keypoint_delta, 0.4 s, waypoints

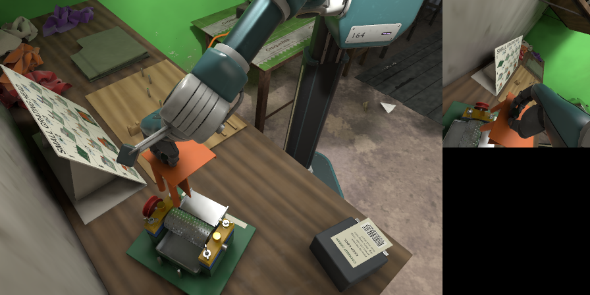R -115 475 376, 3 100 4, -67 -1 74, 15, tips 15 31 124, 24 62 125, 5 59 125, -10 43 56, -22 42 51. Base. Camera 1556, -1 77 64, 100 2 0

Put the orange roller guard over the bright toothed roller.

R496504410493499515507500486t501523491i498486494m500490495r500500500l500500500 B500500500
